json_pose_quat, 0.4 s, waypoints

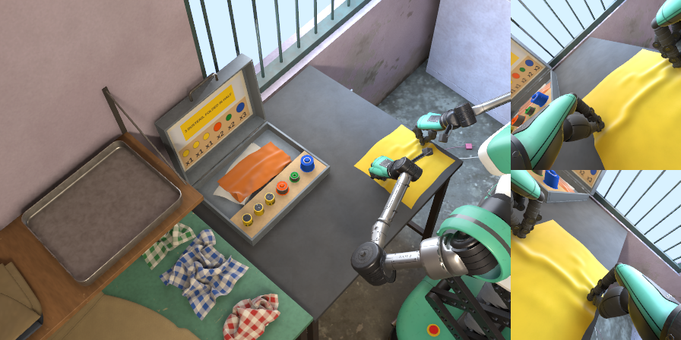R 456 -191 21, 0 5 -100, 99 14 1, 0, tips 13 48 120, 22 43 123, 6 55 123, -10 43 56, -22 42 51. L 460 11 20, -1 -4 -100, -99 14 0, 0, tips 14 -48 124, 23 -48 125, 9 -55 126, -10 -41 58, -21 -40 52. Base. Camera -125 963 1751, 45 -33 -83, -70 -71 -10
{"right": {"position": [0.456, -0.191, 0.021], "rotation": [0.016, -0.655, -0.755, -0.018], "gripper": 0.000, "thumb": [0.013, 0.048, 0.120], "index": [0.022, 0.043, 0.123], "middle": [0.006, 0.055, 0.123], "ring": [-0.010, 0.043, 0.056], "little": [-0.022, 0.042, 0.051]}, "left": {"position": [0.460, 0.011, 0.020], "rotation": [0.015, 0.656, -0.755, 0.011], "gripper": 0.000, "thumb": [0.014, -0.048, 0.124], "index": [0.023, -0.048, 0.125], "middle": [0.009, -0.055, 0.126], "ring": [-0.010, -0.041, 0.058], "little": [-0.021, -0.040, 0.052]}, "base": [0.000, 0.000, 0.000]}

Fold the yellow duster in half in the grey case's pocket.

{"right": {"position": [0.456, -0.190, 0.027], "rotation": [0.017, -0.655, -0.755, -0.022], "thumb": [0.018, 0.062, 0.113], "index": [0.019, 0.037, 0.119], "middle": [0.005, 0.049, 0.120], "little": [-0.021, 0.041, 0.052]}, "left": {"position": [0.459, 0.012, 0.025], "gripper": 0.001, "thumb": [0.015, -0.043, 0.124], "index": [0.024, -0.051, 0.126], "middle": [0.006, -0.053, 0.126], "ring": [-0.010, -0.042, 0.059], "little": [-0.022, -0.041, 0.054]}}
